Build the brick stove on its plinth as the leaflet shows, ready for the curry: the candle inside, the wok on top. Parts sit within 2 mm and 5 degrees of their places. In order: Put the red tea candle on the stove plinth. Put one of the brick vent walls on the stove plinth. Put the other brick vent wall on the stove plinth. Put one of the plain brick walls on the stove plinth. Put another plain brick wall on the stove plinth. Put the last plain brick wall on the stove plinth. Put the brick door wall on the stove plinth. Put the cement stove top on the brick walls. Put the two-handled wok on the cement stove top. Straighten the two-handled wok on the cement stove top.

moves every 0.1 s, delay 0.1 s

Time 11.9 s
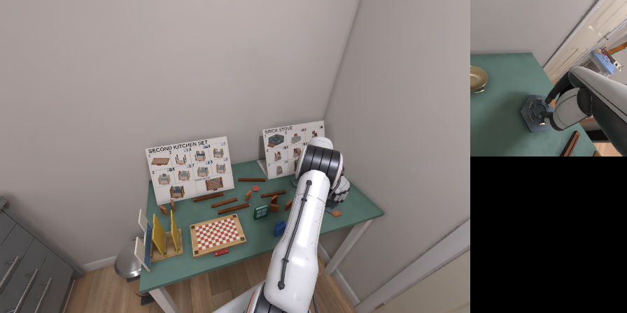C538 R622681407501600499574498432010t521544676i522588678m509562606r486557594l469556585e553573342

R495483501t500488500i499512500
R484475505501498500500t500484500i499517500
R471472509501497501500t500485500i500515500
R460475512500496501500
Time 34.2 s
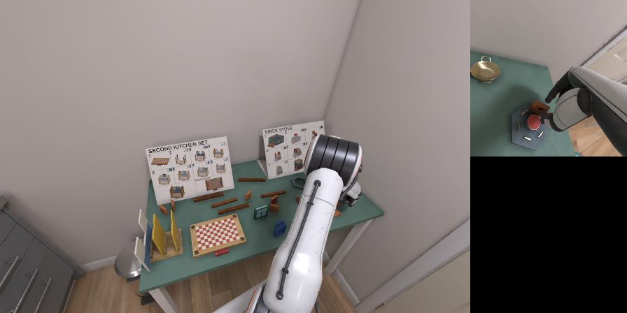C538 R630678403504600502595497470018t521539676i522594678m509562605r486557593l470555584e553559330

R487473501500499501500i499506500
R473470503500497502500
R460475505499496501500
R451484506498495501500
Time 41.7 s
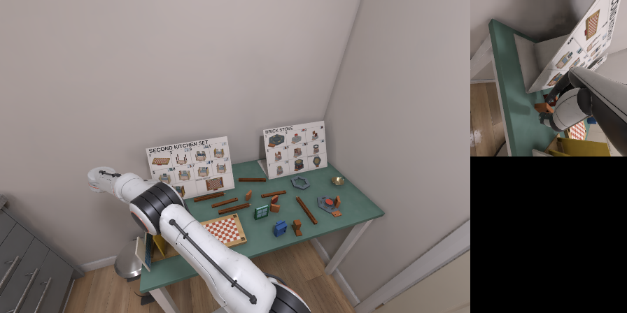C538 R408682395531593479556500583011t522543676i522588678m508562605r486557593l470555584e454588322

Rt499504500i500495500
Rt499504500i500495500
Rt500504500i500495500
Rt500504500i500495500
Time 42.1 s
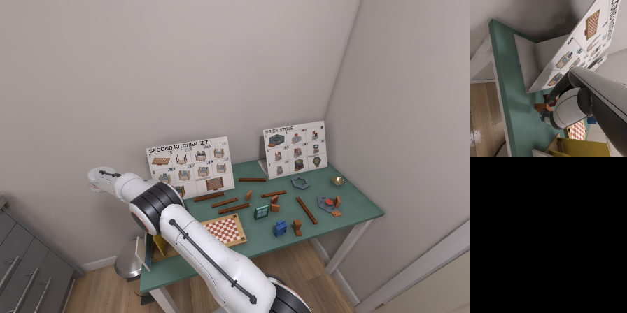C538 R408682395531593479556500583003t521547676i523582678m508562605r486557593l470555584e454588322

Rt500504500i500494500
Rt501502500i501496499
Rt501507498i502491497m500500497r500500498l500501498
Rt501513495i502487494m501500495r500500496l501500496
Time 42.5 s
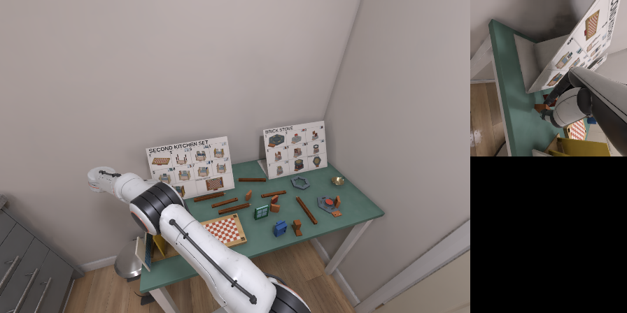C538 R408682395531593479556500583000t521549677i523578679m508562605r486557593l470555584e454588322

Rt501515495i502486495r500500496l501501496
Rt501516495i502485495m500500495r500500496l501501496
Rt502515496m500500496r499500496l501501496
Rm500500496r499500496
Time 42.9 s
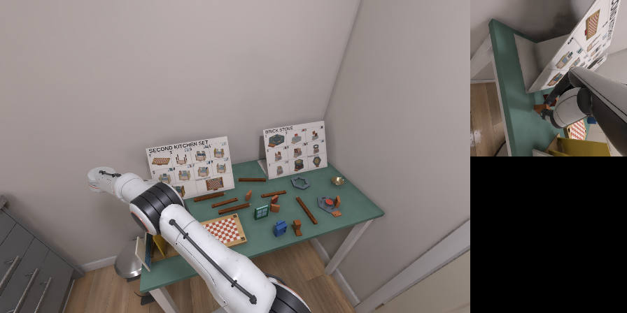C538 R408682395531593479556500583000t520551676i523578679m509562598r486557587l470557579e454588322

Rm500500496r500501496l500501497
R501497500m500500496r500501496l500501497
R501490499m500500496r500501496l500501497
R502482499501499501500m500500496l500501497
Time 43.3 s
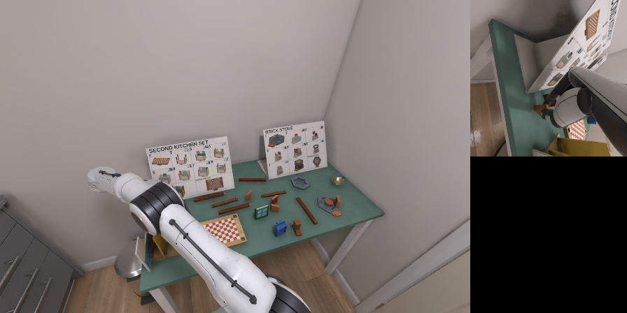C538 R408681395531593479556500583000t520551676i523578679m509562594r486558583l470558575e454588321

R507472502502498504500t503515496m500501496r499502498
R514466506504498507500
R522467510505497509500
R526472510505496509500m500501499r500502499l500501499
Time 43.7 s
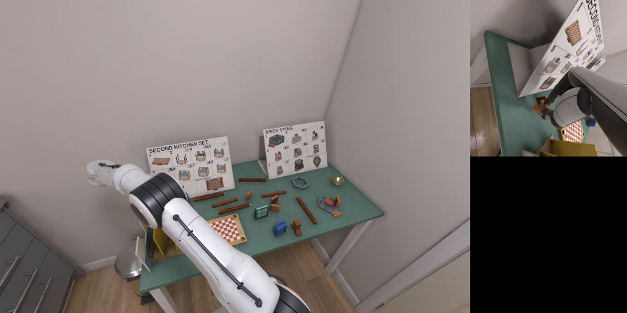C538 R411670397525595484554500584000t521551676i523578679m509563590r486559581l469559573e462570318

R530476510505495508500
R535479510505493508500
R540484510505492507500
R544488509505491506500
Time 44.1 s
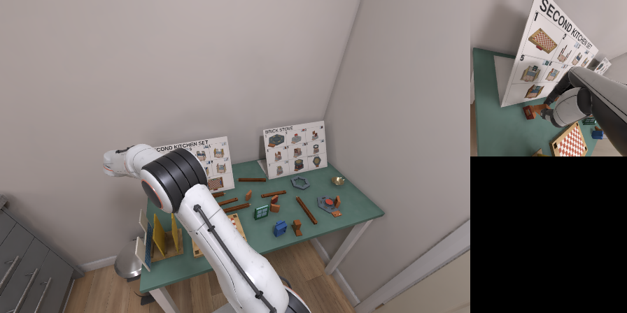C538 R424660403514599493545500589000t521551676i523578679m509564589r486561580l469560572e478552312

R548492509505490506500
R553495509505488505500
R556497508505487504500
R556498507505487503500
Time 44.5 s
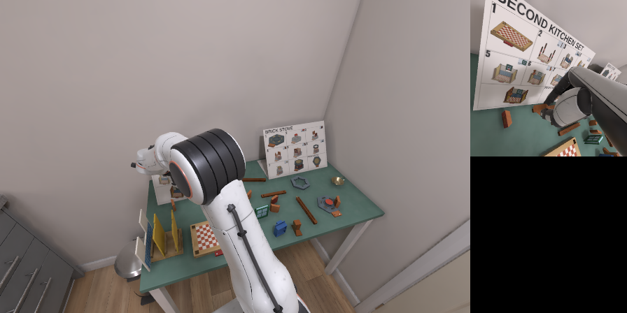C538 R445658407506600501529497596000t521551676i523578679m509564589r486561580l469560572e496540305

R556499506505487502500
R557500505504486502500
R557500504504486501500
R557500503504487500500
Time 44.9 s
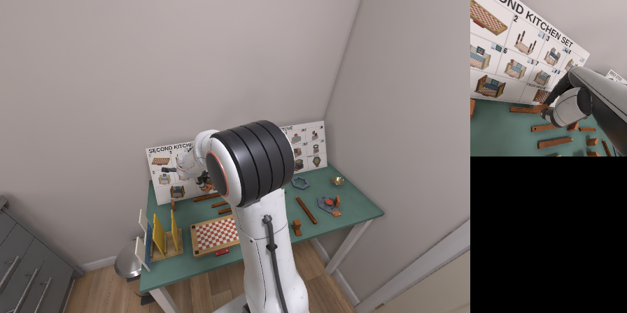C538 R469658410501600508508492599000t521551676i523578679m509564589r486561580l469560572e510534298

R555500502503487500500
R554499502502486500500
R555498502502486499500
R555498501502487499500
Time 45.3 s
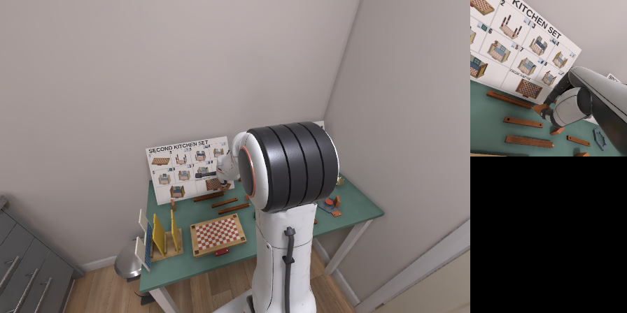C538 R493659412499599512487488598000t521551676i523578679m509564589r486561580l469560572e518532294

R554499499500487499500
R555499498499486499500
R554500498498486499500t504514495
R555500498498486498500
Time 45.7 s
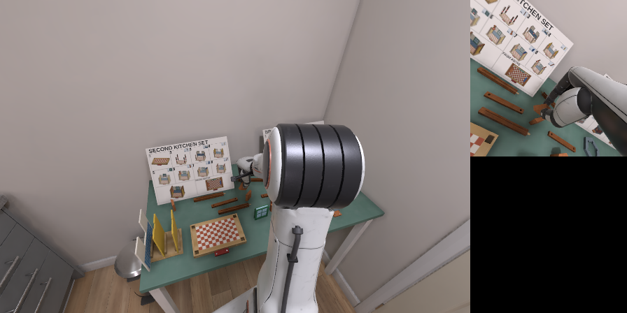C538 R519658412497599512463488592000t521551676i523578679m509564589r486561580l469560572e525533297

R555500497498486498500
R555499496498486498500
R554499496498487498500
R555499496498487498500
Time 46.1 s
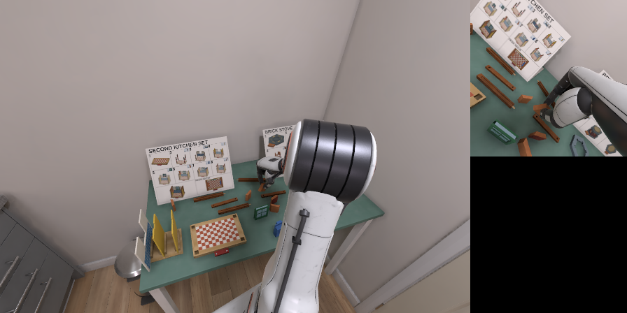C538 R540658410498600510446491584000t522551676i523578679m509564589r486561580l469560572e534536303

R554500496499486497500
R553499496500486497500
R553499496501486497500
R554500496502485496500
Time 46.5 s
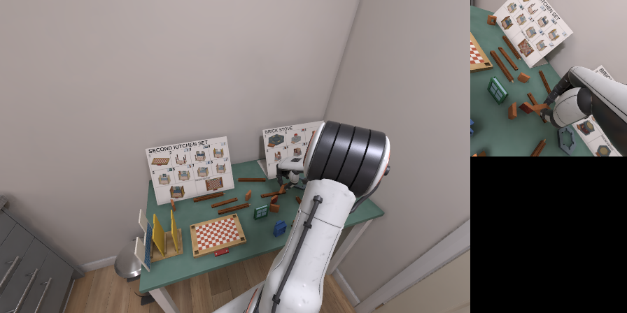C538 R567658408500600510427493568000t522551676i523578679m509564589r486561580l469560572e546542310

R553501496503485496500
R553501496505485495500
R550503497507486495500
R548505497509487494500
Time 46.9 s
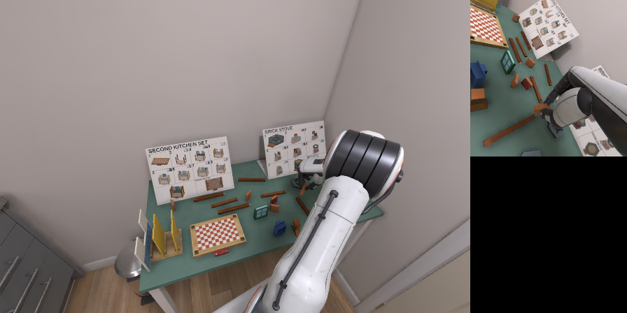C538 R588659406502599516414494551000t522551676i523578679m509564589r486561580l469560572e559550315

R543508498511488494500
R537512498512489494500
R530519499511491495500
R522525499509493496500
